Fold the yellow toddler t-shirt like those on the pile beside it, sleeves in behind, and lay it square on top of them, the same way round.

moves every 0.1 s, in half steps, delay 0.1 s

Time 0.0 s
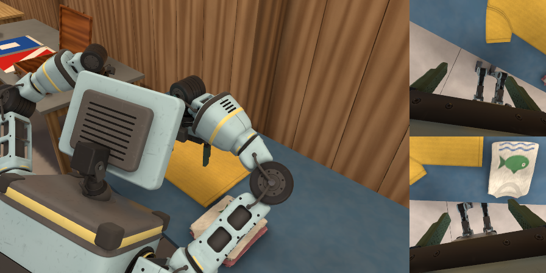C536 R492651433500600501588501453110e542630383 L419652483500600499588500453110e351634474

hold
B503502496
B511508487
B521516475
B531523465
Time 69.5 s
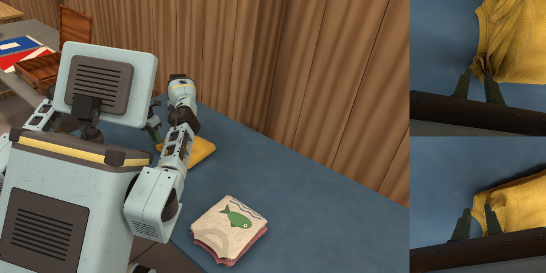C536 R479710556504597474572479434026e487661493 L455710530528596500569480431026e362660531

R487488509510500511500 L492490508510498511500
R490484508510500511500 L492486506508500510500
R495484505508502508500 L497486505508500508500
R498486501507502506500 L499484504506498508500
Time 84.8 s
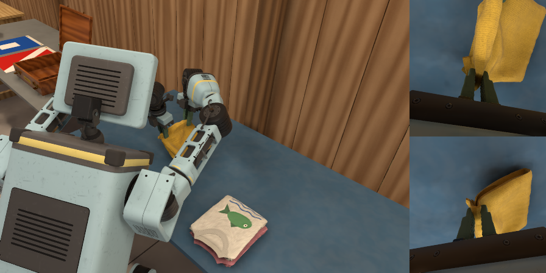C536 R487697547489599488572500431013e514649480 L465698522513598513572500431011e380649523

R502486499 L502486499
R503480497502502500500 L502480499
R505478495 L500478498500502502500
R505476495501504502500 L500478498501504502500
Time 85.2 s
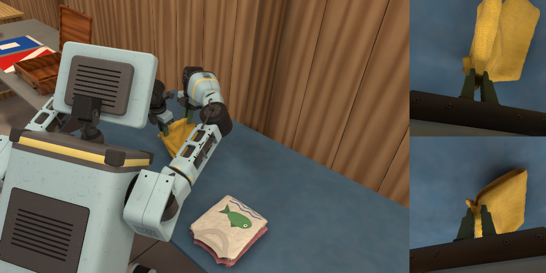C536 R487694547488599489572501430013e514648479 L465695522513598514572501430011e381647523

R505474497501504502500e502484490 L500476500501504502500
R505474497501506502500e500480490 L500472500501504502500
R503472497502508500500e502486492 L498470500501506502500
R505470495502508500500e504488491 L498472501503508503500
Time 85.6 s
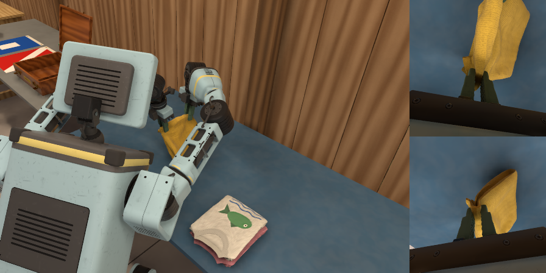C536 R488688546486599491569503428013e515645477 L465689522511598515569503428011e382645521

R505470495501508502500 L499470504504510501500
R505470495503510503500 L497468503503510503500
R505468495503512503500 L495470505503510503500
R506468493503514503500 L495470505503512503492
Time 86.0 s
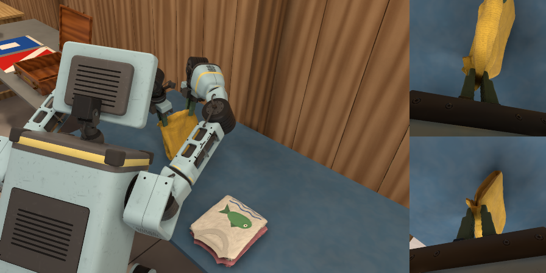C536 R489681545484599494564505423013e516642475 L464683523511598517564506423011e382642520

R505470495503516503500 L494470509503514503500
R505470495503518503500 L493470511503518503500
R505470495503522503500 L490470514505520503500
R503470495506524501500 L490470518505524503500
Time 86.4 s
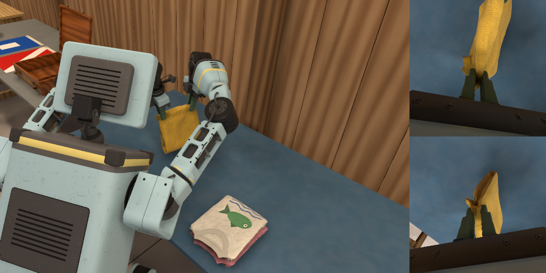C536 R490675543482598499553509416013e518639472 L463676525511598518554509416010e381640519

R501470496506526501500 L487470521505526503500e488486497
R501474496505528503500 L484472525505526503500
R499476496505530503500 L485474527507528504500
R499478496506530501500e516496483 L487478528507528504500
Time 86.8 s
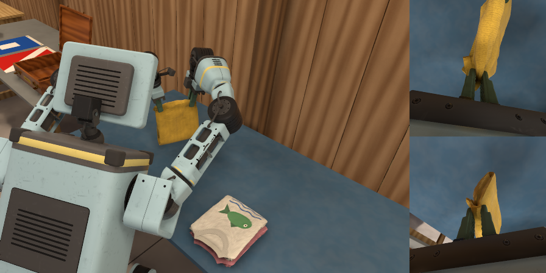C536 R491668542480598507535513407013e521636468 L460670530513597520537514408010e379637518

R497482495506528501500e518504486 L487484528505528503500
R497488497506526501500e517508490 L490488526506526501500
R497490497506526499500e516510492 L490490526506524501500
R497492497504526499500e514512495 L492490523506524501500
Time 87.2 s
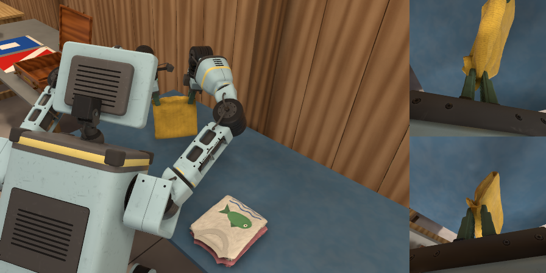C536 R490665541482597515515518403013e524636464 L458666536516596521517519403010e376637519

R495494495504524501500e514512495 L492494523504524501500
R495494497504522501492e511512496 L492494523504522501500
R494494499504522499500 L492494523504520501500
R494496499504520499496e504504499 L493494521504520499500
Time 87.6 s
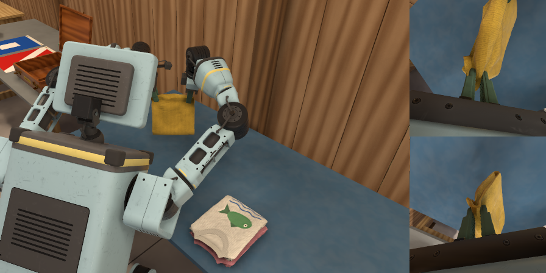C536 R489663541485596522497521402011e527639464 L456665541519596521500522402010e373638521

R494494499504518501500 L493496519504518499500
R494498499502518500500e502504500 L493498519504516501500
R494498499502518499500 L496498518504516501500
R494498499502516499500 L496498516502516500500
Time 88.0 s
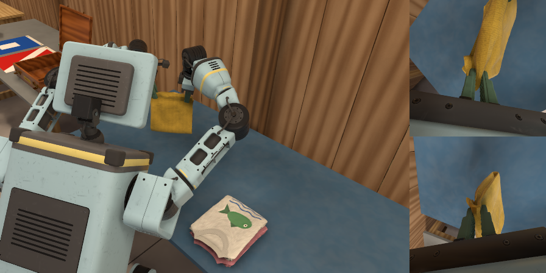C536 R487663540488596526484524404012e528639463 L455664545522595521487525404010e371639522

R494498499502514499500e501506502 L497498514502514500500
R494498499502512500500 L497500512502510500500
R496500499502510500500 L497500512502508500500
Re501506504 L498500508502506500500
